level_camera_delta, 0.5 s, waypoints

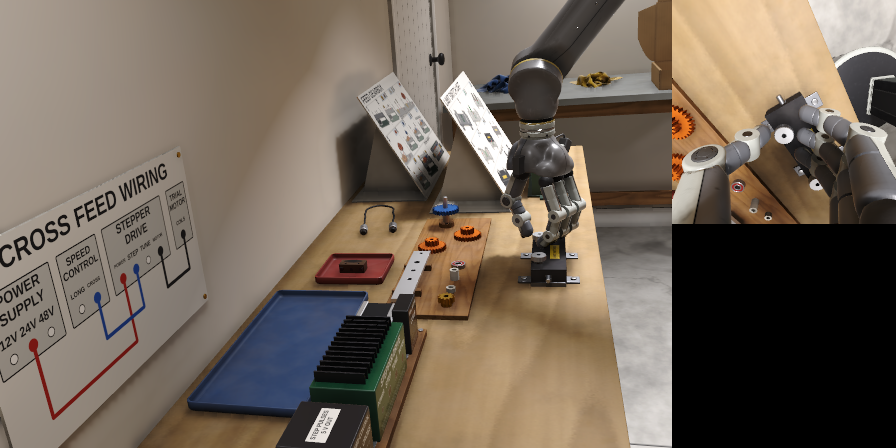R 325 463 1231, 0 100 0, 64 0 -76, 32, tips 0 -29 175, 30 26 178, 0 27 178, -30 26 178. Base. Camera 520, -4 32 95, 99 11 0

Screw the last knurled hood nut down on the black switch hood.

R500500500500508500490t500504500i500496500m500494500r500494500 B500500500
